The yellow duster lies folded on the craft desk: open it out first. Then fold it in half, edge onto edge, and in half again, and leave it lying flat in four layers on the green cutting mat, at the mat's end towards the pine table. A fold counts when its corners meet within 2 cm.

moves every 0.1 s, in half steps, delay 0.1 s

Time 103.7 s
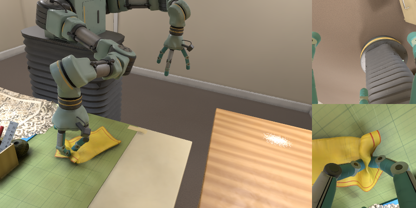C530 R451622383495600495402495481069t500495645i511507646m405555630e476575451 L527598506500600500471500404142t500582647i571459647m429459647e517538576

R511474517464504524500
R515472520462504527500
R516472523462504527500
R517474525462506529500
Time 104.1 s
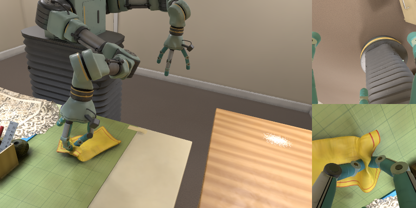C530 R453618385481595476404477485069t500495645i511507646m405555630e479585465 L527599506500600500471500404142t500582647i571459647m429459647e517538576

R521476528462506529500e492574579
R521480530461506532500
R521482530462506529500
R521484528466506527500
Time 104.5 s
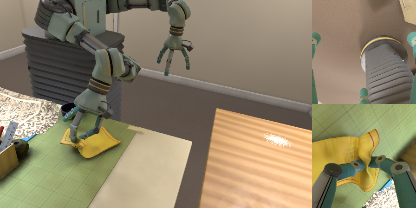C530 R456615388467586460408462493069t500495645i511507646m405555630e479594475 L527598506500600500471500404142t500582647i571459647m429459647e517538575

R516486522474506520500
R511488517480504515500
R505492511489502509500
hold
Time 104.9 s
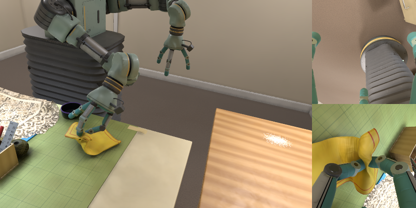C530 R458612391456573448413450504069t500495645i511507646m405555630e476602483 L527599506500600500471500404142t500582647i571459647m429459647e517538575

R499496503
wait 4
R498498501
hold
hold
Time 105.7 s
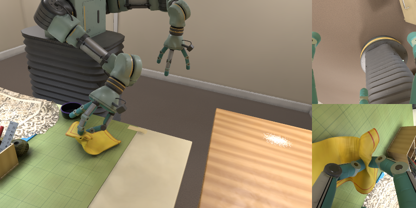C530 R459612391454571446415448505069t500495645i511507646m405555630e476603484 L527599506500600500471500404142t500582647i571459647m429459647e517538575

R500498506495502504500
R508498514491504508500
R517502525482506514500
R526504535477510518500
R531510543474510522500
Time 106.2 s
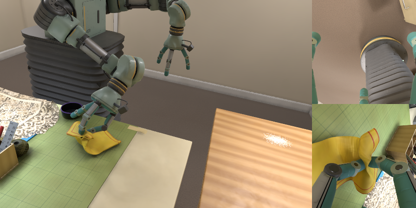C530 R460612393451567444417445508069t500495645i511507646m405555630e475605486 L527598506500600500471500404142t500582647i571459647m429459647e517538575

R536516548476510521500
R537526552
R536532550
R529532542502500499500
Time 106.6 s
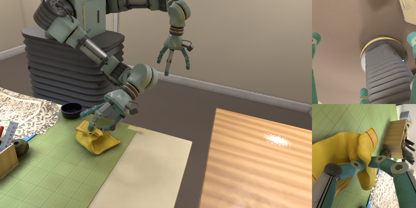C530 R465615399441553440424438520069t500496645i511507646m405555630e472609494 L527599506500600500471500404142t500582647i571459647m429459647e517538575

R522528532506500493500e499502518
R510518519e500502504
Re499502498
hold
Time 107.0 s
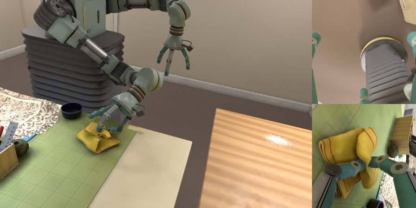C530 R469620405441555440423439520069t500496645i511507646m405555630e472610499 L527599506500600500471500404142t500582647i571459647m429459647e517538575

R499498503502500499500
hold
hold
hold
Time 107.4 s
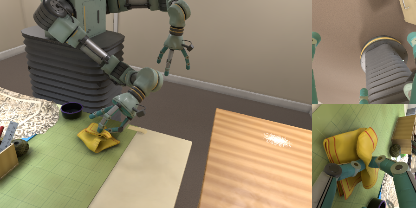C530 R469621406442556441423439519069t500496645i511507646m405555630e472610499 L527598506500600500471500404142t500582647i571459647m429459647e517538575

R494496496
R488494492
hold
hold
hold
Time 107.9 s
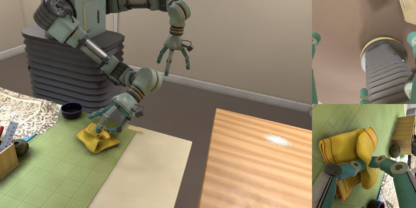C530 R468620405442556441423439519069t500496645i511507646m405555630e471610498 L527599506500600500471500404142t500582647i571459647m429459647e517538575

hold
Rt500493502i504501500
Ri511506501
Ri512507501
Ri513508502
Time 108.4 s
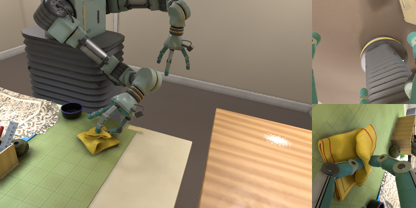C530 R468620405442556441423439519077t500490646i517510646m405555630e471610498 L527599506500600500471500404142t500582647i571459647m429459647e517538575

Ri514508501
Ri514508500
Ri514508500
Ri513507499
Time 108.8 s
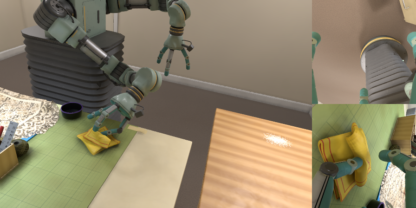C530 R468620405442556441423439519091t500489647i533519647m405555630e471610498 L527599506500600500471500404142t500582647i571459647m429459647e517538575

hold
hold
hold
hold
R510492513501500497500
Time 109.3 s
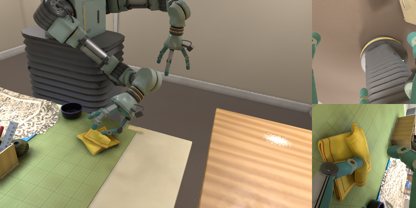C530 R468620405442556441423439519099t500489647i544525647m405555630e471610498 L527599506500600500471500404142t500582647i571459647m429459647e517538575

R521484524504500494500e509488505
R535472537509500490500e515480505
R539460542513500486500e520474500
R533446536520500481500e533452497
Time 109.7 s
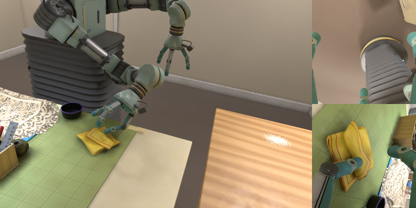C530 R472618408444559443421442517099t500489647i544525647m405555630e472609499 L527599506500600500471500404142t500582647i571459647m429459647e517538575

R522436526526500474500e544432492
R513428514529500470500
R507428510531500470500
R502440506525500476500
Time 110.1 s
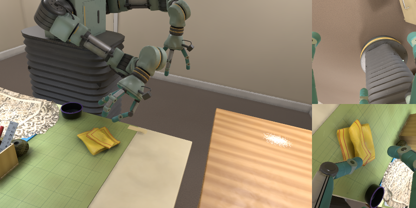C530 R476609412453574452413451510099t500489647i544525647m405555630e478600498 L527598506500600500471500404142t500582647i571459647m429459647e517538575

R500454504519500483500
R499474503
R499486503505500496500
hold
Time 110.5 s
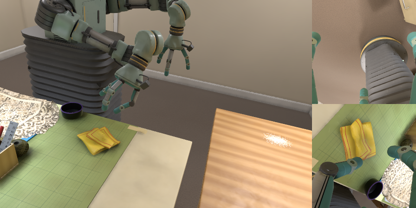C530 R477602413460582460409459505099t500489647i544525647m405555630e484589496 L527598506500600500471500404142t500582647i571459647m429459647e517538575

hold
Rt500488500i511507500m505497504
Rt500484500i511507501m515492512
Rt500473504i519511497m517490513
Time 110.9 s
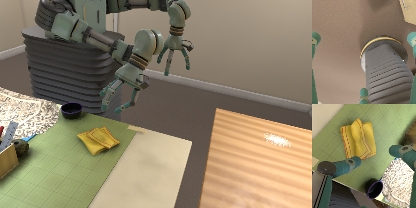C530 R477602413461583460409459505105t500482647i549528647m408553632e484588496 L527599506500600500471500404142t500582647i571459647m429459647e517538575

Rt500468504i521512494m520488513
Rt500468501i521512493m521488511
Rt500468497i518510493m522488509
Rt500468493i513507494m522487507
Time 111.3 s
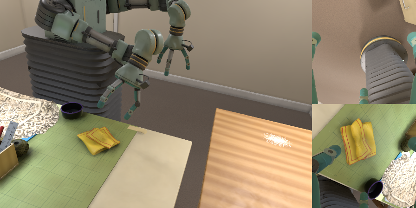C530 R477602413461583460409459505130t500445650i573542642m432539648e484588496 L527599506500600500471500404142t500582647i571459647m429459647e517538575

Rt500469490i510506495m523487504
Rt500477490i508505495m523487502
Rt500484492i507504496m523487500
Rt500490495i506504497m522487498
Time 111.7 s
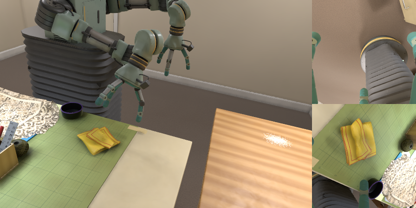C530 R477602413461583460409459505142t500409639i586550635m459524654e484588496 L527599506500600500471500404142t500582647i571459647m429459647e517538575

Rt500492496i505503497m522487495
Rt500492496i506503496m520488494
Rt500493496
R498498501501500497500t500494496m507496497
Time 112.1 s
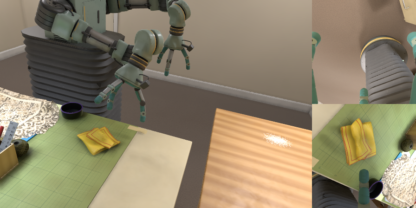C530 R477602413461583460409459505136t500397634i593554631m485508649e484588496 L527599506500600500471500404142t500582647i571459647m429459647e517538575

R498500496504498494500t500495496
R499506492509496485500
R499512487515492479500
R500516485521490472500
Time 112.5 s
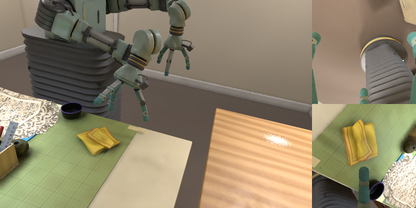C530 R477603412465585462407463503138t500391629i595555629m489506647e484587495 L527599506500600500471500404142t500582647i571459647m429459647e517538575

R501520482524488468500
R502522480526486465500
R501524478526486463500
R501524478526486463500
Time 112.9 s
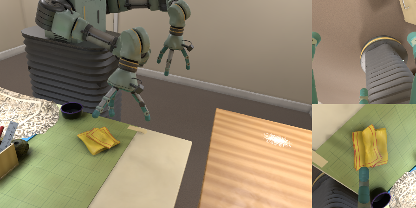C530 R478607410482594472402480493138t500391629i595555629m489506647e486582490 L527599506500600500471500404142t500582647i571459647m429459647e517538575

R501524478526488463500
R500524480524488468500
R499524483519490473500e496484454
R497530488512492482500
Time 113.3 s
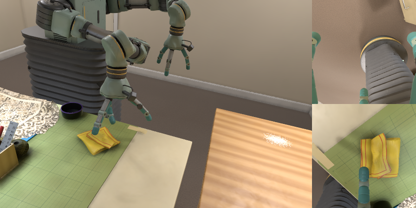C530 R479612406503599485401501484138t500391629i595555629m489506647e487575482 L527599506500600500471500404142t500582647i571459647m429459647e517538575

R497540493
R494548496
R492548497502500499500
R486538493
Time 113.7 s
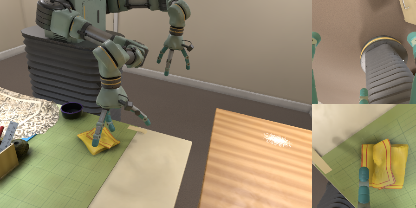C530 R479619405509599489402507482138t500391629i595555629m489506647e486577478 L527599506500600500471500404142t500582647i571459647m429459647e517538575

R482522488
R476510484
R474500480
R479498485
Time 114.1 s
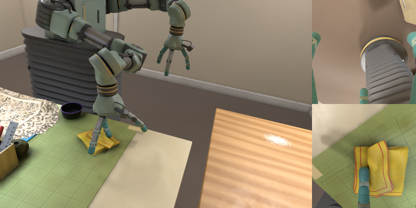C530 R476623402509599490402507482138t500391629i595555629m489506647e484580476 L527599506500600500471500404142t500582647i571459647m429459647e517538575

R485496491
hold
hold
hold
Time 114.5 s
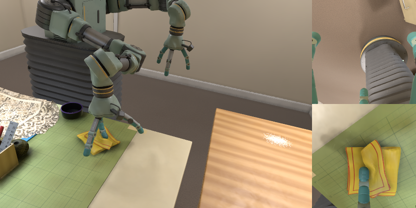C530 R474623401509599490402507482138t500391629i595555629m489506647e484580473 L527599506500600500471500404142t500582647i571459647m429459647e517538575

R500482504
R500470504498500501500
R489460500
R475460491
R451472477
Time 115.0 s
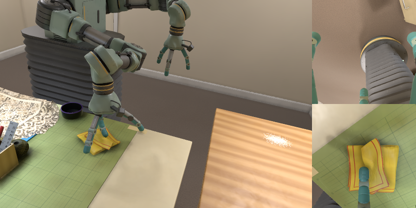C530 R474620401509599490402507482138t500391629i595555629m489506647e484578473 L527599506500600500471500404142t500582647i571459647m429459647e517538575

R436484466
R436496466e481510449
R448498474
R469498487
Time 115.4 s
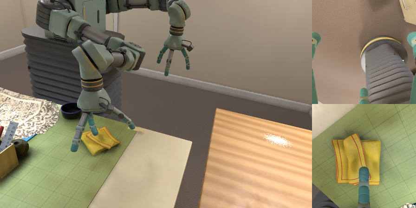C530 R466617396509599489402507482138t500391629i595555629m489506647e483576466 L527599506500600500471500404142t500582647i571459647m429459647e517538575

hold
hold
R498498501
R498498501
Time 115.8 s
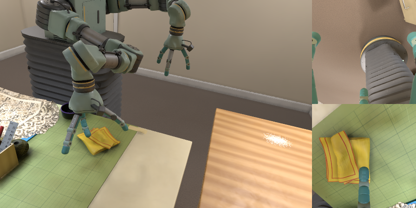C530 R462617394509599489402507482138t500391629i595555629m489506647e481577463 L527598506500600500471500404142t500582647i571459647m429459647e517538575

hold
hold
R499506503
R502516504
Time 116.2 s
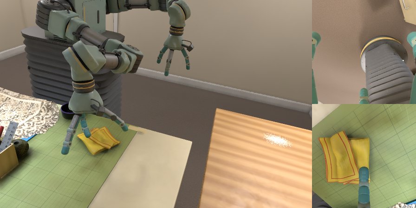C530 R462617394509599489402507482138t500391629i595555629m489506647e481578463 L527598506500600500471500404142t500582647i571459647m429459647e517538575

R505528507
R510530509499500498500
R514522513
R520510517
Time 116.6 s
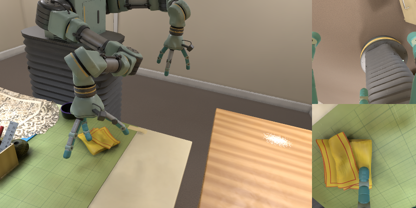C530 R463622395509599489402507482138t500391629i595555629m489506647e481580464 L527599506500600500471500404142t500582647i571459647m429459647e517538575

R525500522
R525496524
R524494525
R520494522
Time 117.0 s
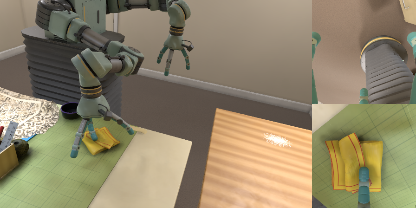C530 R467623398509599489402507482138t500391629i595555629m489506647e482581468 L527599506500600500471500404142t500582647i571459647m429459647e517538575

R515494515
hold
R502496504
hold
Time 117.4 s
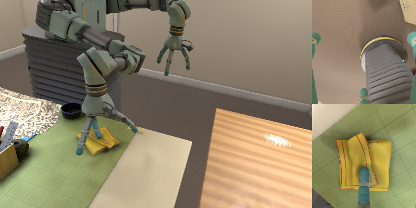C530 R469622400509599489402507482138t500391629i595555629m489506647e483580472 L527599506500600500471500404142t500582647i571459647m429459647e517538575

hold
R489492494
R481488486501498502500
R471488478
R468494475e485506465
R469502478500500500500
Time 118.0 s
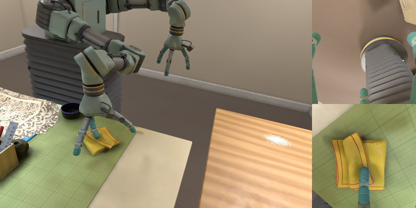C530 R467621398509599489402507481138t500391629i595555629m489506647e483580469 L527599506500600500471500404142t500582647i571459647m429459647e517538575

R477510486
R490512498
R506510508
R515504515
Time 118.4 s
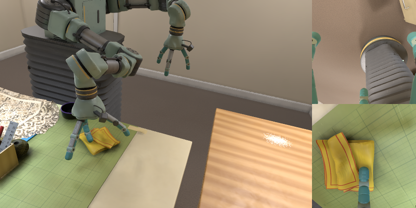C530 R463623395509599490402507481138t500391629i595555629m489506647e481581465 L527598506500600500471500404142t500582647i571459647m429459647e517538575

R519500520
R519496520
R519496520
R515496515
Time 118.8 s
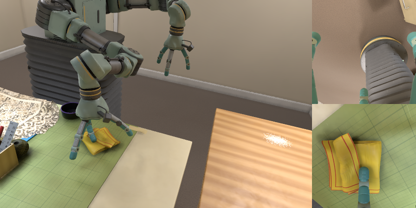C530 R466624397509599489402507481138t500391629i595555629m489506647e481582468 L527599506500600500471500404142t500582647i571459647m429459647e517538575

hold
hold
hold
hold
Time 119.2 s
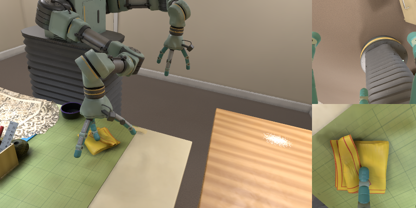C530 R468624399509599489402507481138t500391629i595555629m489506647e482582470 L527599506500600500471500404142t500582647i571459647m429459647e517538575

R505496507
R513496514
R519496520
R522496521
R522496521
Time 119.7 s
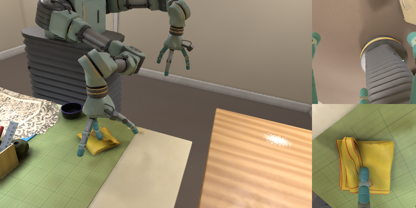C530 R470624401509599489402507481138t500391629i595555629m489506647e483582472 L527599506500600500471500404142t500582647i571459647m429459647e517538575

R522496521
R522496521
R519496520
R515496515
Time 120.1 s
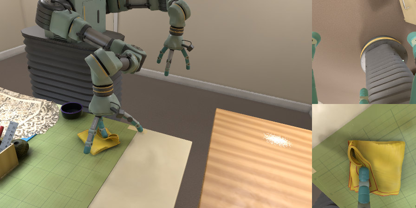C530 R474624404509599489402507481138t500391629i595555629m489506647e484581476 L527599506500600500471500404142t500582647i571459647m429459647e517538575

hold
hold
hold
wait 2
R506496508
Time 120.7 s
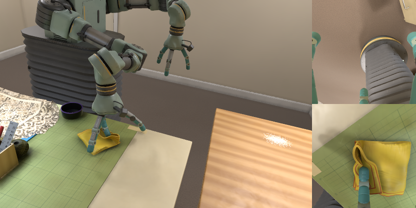C530 R475624405509599489402507481138t500391629i595555629m489506647e485581478 L527599506500600500471500404142t500582647i571459647m429459647e517538575

R513494516
R520494522499502498500
R524494525e504504524
R525494524
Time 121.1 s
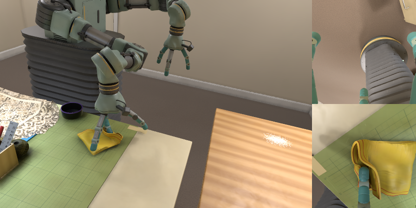C530 R478623408509599489402507482138t500391629i595555629m489506647e485580481 L527599506500600500471500404142t500582647i571459647m429459647e517538575

R525492524500500500500
R523484523
R519474520
R516468517
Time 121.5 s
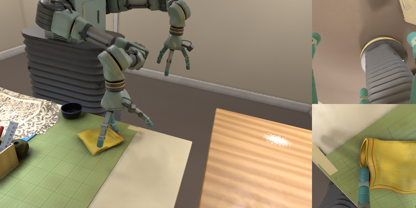C530 R482622411509599489402507482138t500391629i595555629m490506647e486580484 L527599506500600500471500404142t500582647i571459647m429459647e517538575

R513466514
R508474509
hold
hold
